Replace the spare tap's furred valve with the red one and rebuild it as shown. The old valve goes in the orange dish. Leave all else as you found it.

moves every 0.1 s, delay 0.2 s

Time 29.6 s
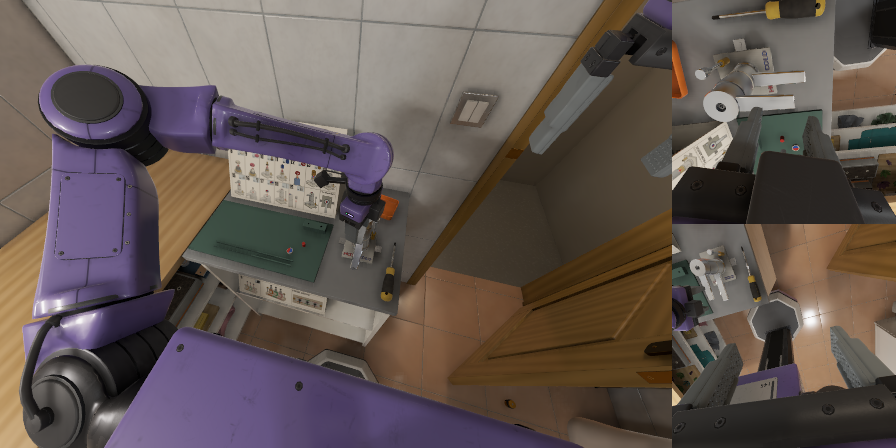C555 R569534297500600500594500467094e611515234 L521611323499600500433499425046e444536315 E514554

L548558487500559499500
L535567491500558498500e534562510
L521565494500551498500
L511555497500541498500
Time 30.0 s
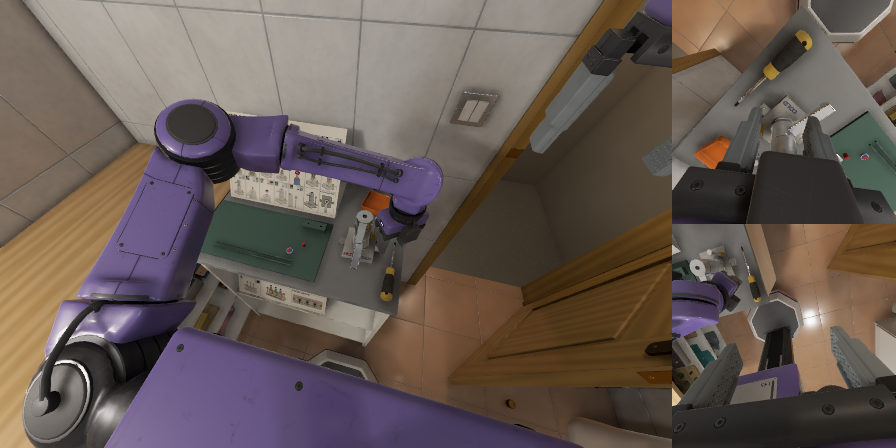C555 R569534297500600500594500467094e611515234 L539621319499600499404499473046e457547318 E514554

L504537499501527499500
hold
L500508500501506499500
hold
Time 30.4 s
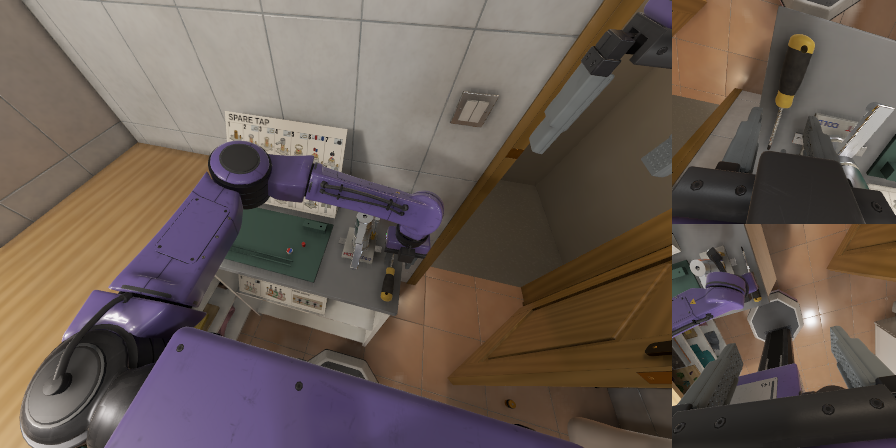C555 R569534297500600500594500467094e611515233 L544639317500600499403500522046e464563320 E514554

hold
hold
L498510501500500500493
L497521501500501500500
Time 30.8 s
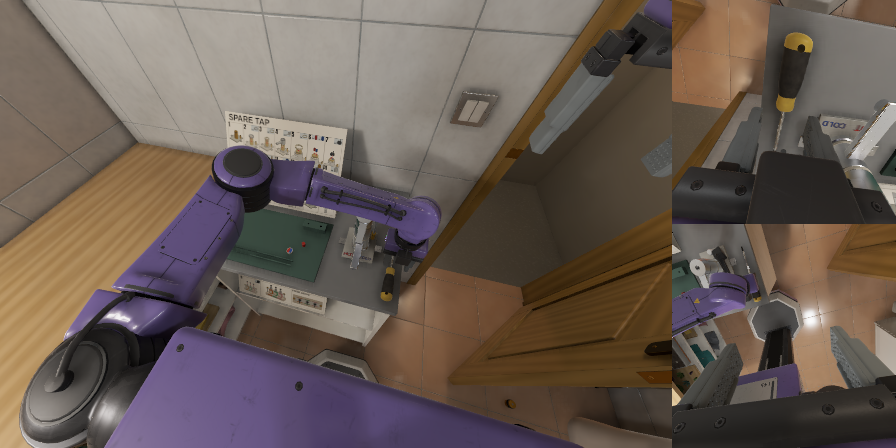C555 R569534297500600500594500467094e611515234 L545641317500600500404500528046e463564320 E514554

L497533501e503520501
L499538500e505523499
L500540500e506525498
L500536500e504522498
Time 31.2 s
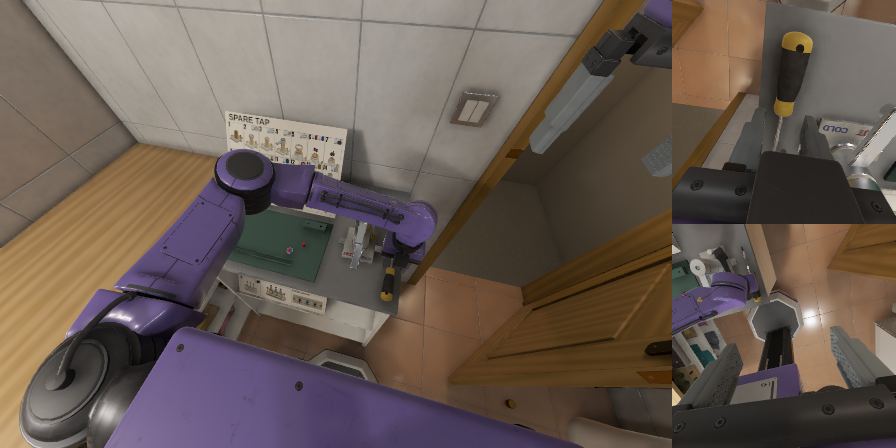C555 R569534297500600500594500467094e611515234 L544646318500600500404500528039e464566320 E514554

L500525500e504516498
L499514500500500500461e502509499
Le500503500
hold
